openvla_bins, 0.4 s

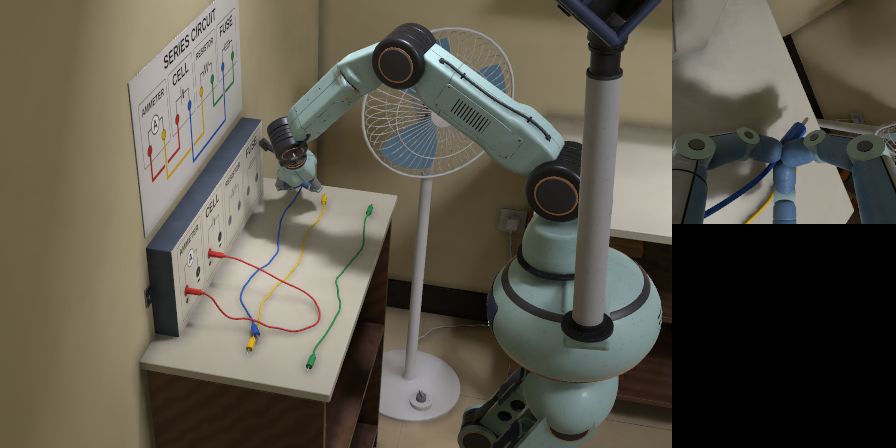R -81 -97 2153, 9 33 94, 91 -42 6, 2, tips 0 -10 132, 5 3 130, -9 6 132. Base. Camera 1122, 2 -84 -54

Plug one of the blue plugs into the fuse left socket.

138 117 98 135 94 117 0 128 131 125 124 126 125 132 126 125 128 128 128
